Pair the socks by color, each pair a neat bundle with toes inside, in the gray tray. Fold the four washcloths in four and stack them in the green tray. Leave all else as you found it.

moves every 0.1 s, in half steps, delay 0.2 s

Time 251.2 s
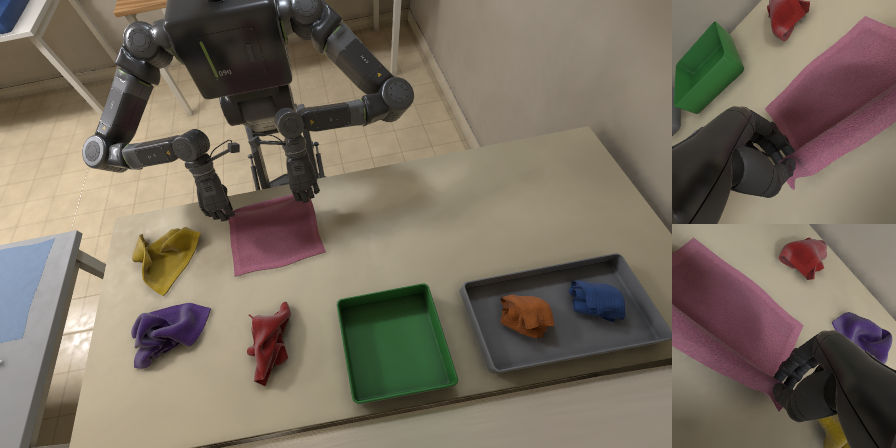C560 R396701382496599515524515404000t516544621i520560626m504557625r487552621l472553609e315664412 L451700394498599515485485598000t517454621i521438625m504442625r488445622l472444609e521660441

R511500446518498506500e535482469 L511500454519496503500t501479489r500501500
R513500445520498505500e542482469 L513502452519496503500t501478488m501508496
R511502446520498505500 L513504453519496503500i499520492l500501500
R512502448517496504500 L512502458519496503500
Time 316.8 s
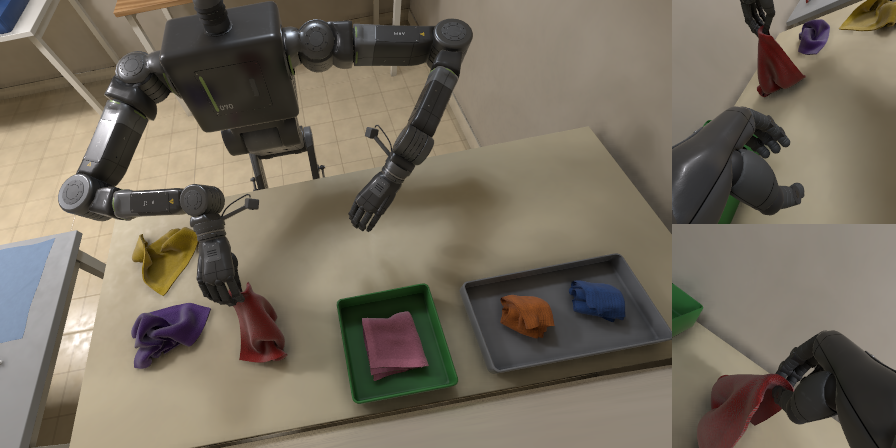C560 R424671308509591460521459411001t516542622i521559625m504557625r488553622l472555609e336646361 L497684364481598502566512574047t515484624i521423625m504422625r488422622l472420610e554629449

R489434505498502499500 L490480484501482512500i500497500m500497500r500497500l500497500
R487434507498502499500 L490480484500482510500m500498500
R486434510496502499500e493466496 L488480484499482511500
R483432513496502499500 L486482485499482511500
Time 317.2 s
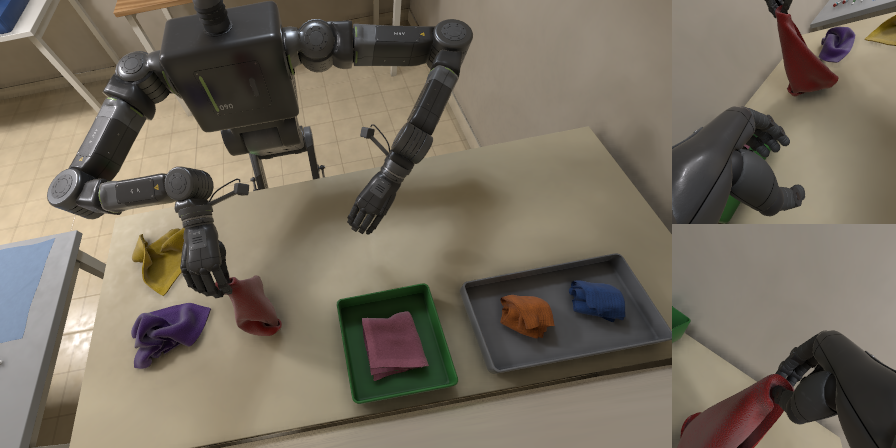C560 R422658309509591458519458412001t516542622i521559625m504557625r488553622l472555609e335640360 L495680360473596500555515582051t515486624i521420625m504420625r488420622l472418610e554629449

R479432515496502499500 L486482485499482513500
R477432516496502499500 L485482483499480513500
R477434516496504499500 L485482483497480513500
R477434516496504499500 L485482483499482511500
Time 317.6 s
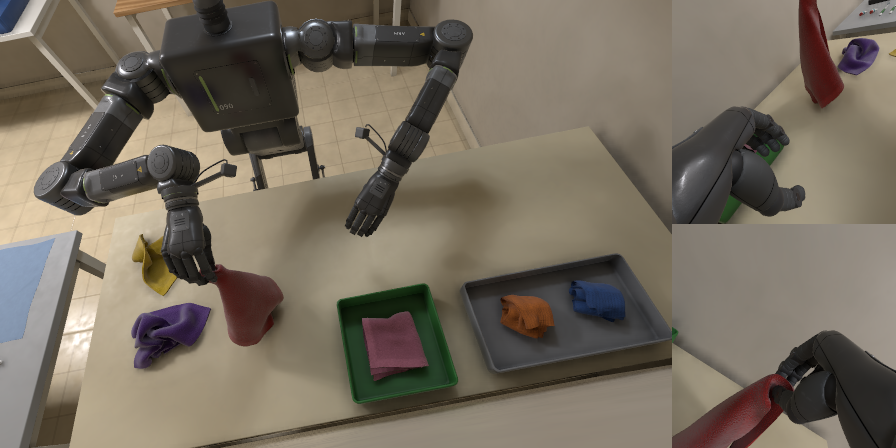C560 R420646310509589456518455413001t516542622i521559625m504557625r488553622l472555609e333633359 L493677357467594496544519588052t515486624i521420625m504420625r488419622l472417610e554629448

R478438518496502499500e492466502 L486484485499482511500
R478442518496502499500e488466503 L486484485499482511500
R479448515e490470502 L487486489499486511500
R481454515498502499500r500499500e492476502 L487488489498488509500
